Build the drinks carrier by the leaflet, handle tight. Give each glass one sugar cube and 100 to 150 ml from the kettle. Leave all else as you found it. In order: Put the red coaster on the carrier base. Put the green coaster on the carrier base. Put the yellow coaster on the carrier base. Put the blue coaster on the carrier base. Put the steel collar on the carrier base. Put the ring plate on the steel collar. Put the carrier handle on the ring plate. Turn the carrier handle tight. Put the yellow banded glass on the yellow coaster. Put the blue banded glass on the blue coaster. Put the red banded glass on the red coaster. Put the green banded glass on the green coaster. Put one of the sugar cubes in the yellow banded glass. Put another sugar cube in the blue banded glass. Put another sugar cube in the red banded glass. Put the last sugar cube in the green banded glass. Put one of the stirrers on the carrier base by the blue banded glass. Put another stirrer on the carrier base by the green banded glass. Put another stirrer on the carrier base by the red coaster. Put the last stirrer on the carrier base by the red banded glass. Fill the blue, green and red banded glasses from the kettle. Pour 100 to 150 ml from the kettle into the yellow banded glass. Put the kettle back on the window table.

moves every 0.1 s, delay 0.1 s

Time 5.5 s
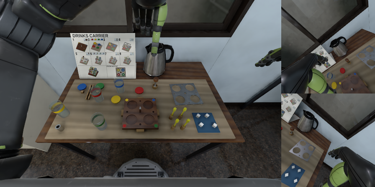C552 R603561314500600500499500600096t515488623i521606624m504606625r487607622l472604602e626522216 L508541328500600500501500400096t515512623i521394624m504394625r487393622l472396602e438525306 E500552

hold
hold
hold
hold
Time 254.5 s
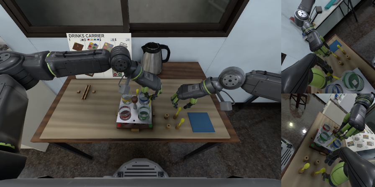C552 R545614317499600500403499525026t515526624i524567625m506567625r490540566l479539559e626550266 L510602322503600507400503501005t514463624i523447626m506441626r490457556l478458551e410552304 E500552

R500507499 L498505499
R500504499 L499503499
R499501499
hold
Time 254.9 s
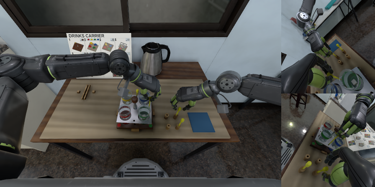C552 R545617317499600500403499525026t515526624i524567625m506567625r490540566l479539559e626551267 L509604322504600507400504501005t514463624i523447626m506441626r490457556l478458551e410553304 E500552

hold
Rt500504500i500496500m500496500
hold
Ri500496500m500495500
Rt500503500i500496500m500495500
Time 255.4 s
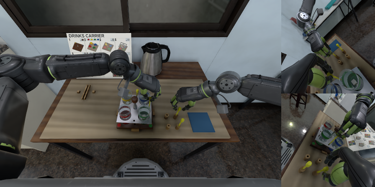C552 R545618317499600500403499525020t515529624i524564625m506564625r490540566l479539559e626551267 L509604322504600507400504501005t514463624i523447626m506441626r490457556l478458551e410553304 E500552

Ri500496500m500495500
Rt500503500i500496500m500495500
Rt500503500i500495500m500495500 Lt501492498m500507497
Ri500495500m500495500
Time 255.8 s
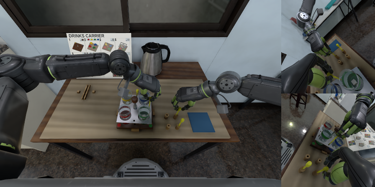C552 R545618317499600500403499525012t515532624i524560625m506558625r490540566l479539559e626551267 L509604322504600507400504501005t514463624i523447626m506441626r490457556l478458551e410553304 E500552

Rt500498500i500495500m499500500
Ri500495500m500501499
Rt500501500i500498500m500499499
Rt500506499i499499499m500496499r500500499l500500499
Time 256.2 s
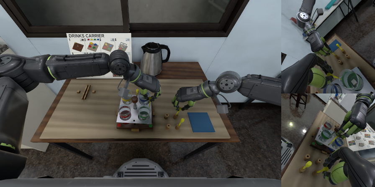C552 R545617317499600500403499525010t515531624i524554626m506557625r490540566l479539559e626551267 L509604322504600507400504501005t515464625i523447626m506441626r490457556l478458551e410553304 E500552

Rt501508499i499499499m500495499r500500497l500500497
Rt500506499m500497499
Rm500496499r500500497
Rr500500497l500500498
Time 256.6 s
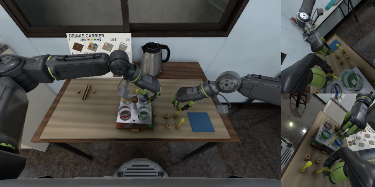C552 R545618317499600500403499525007t515533624i523554625m506555625r490540564l479539557e626551267 L509604322504600507400504501005t515464625i523447626m506441626r490457556l478458551e410553304 E500552

Rl500500498
Rr500501498l500501498
Rr500501498l500501498 L499502499
L499505499
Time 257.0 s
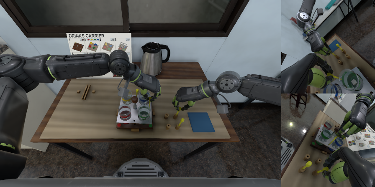C552 R545617317499600500403499525007t515532624i523554625m507555626r490540561l478540555e626551267 L509604322504600507400504501005t515464625i523447626m506441626r490457556l478458551e410553304 E500552

L499510500
Rm499496498r500501499 L499513500
L499514500
L499513500t499491497i500502499e500505500
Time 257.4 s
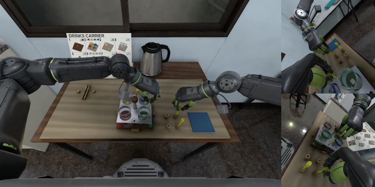C552 R545617317499600500403499525007t515532624i523554625m506555626r490541559l478540553e626551267 L509609322504600507400504501005t515464625i523447626m506441626r490457556l478458551e410556304 E500552

L499510500e500504500
L499506500e500503500
L499504499e500501500
L499502499
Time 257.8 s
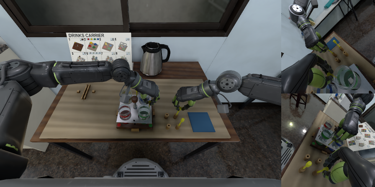C552 R545617317499600500403499525007t515532624i523553625m506555625r490542559l478540553e626551267 L509613323504600507400504501005t515464625i524447625m506441626r490457556l478458551e410557304 E500552

L499500499
hold
hold
R499496499 Lt500494498m500505497
R499491499t498505498i500499499 Lt500498499i500501499m500502499
